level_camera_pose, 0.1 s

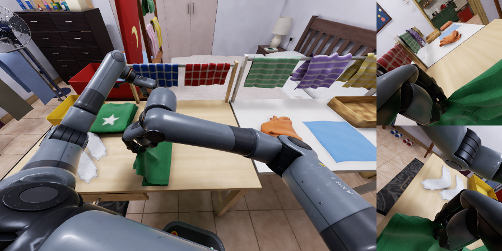R -169 400 254, 2 100 -2, -99 2 13, 0, tips 17 44 121, 25 58 125, 6 58 124, -13 52 121. L -174 402 559, 20 98 1, -97 20 -9, 0, tips 19 -43 121, 25 -59 125, 6 -57 125, -13 -51 121. Base. Head 15 47. Camera 1306, 0 73 68, 100 0 0
R458600314502600498401502513000t500500500i500500500m500500500r500500500 L456600390520598501403520491000t500500500i500500500m500500500r500500500 B500500500 E500500

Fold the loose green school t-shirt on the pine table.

R454604313503600498401503513001t504525487i498480491m500489495 L452604389523597501403523491000t503474487i498523490m500511495
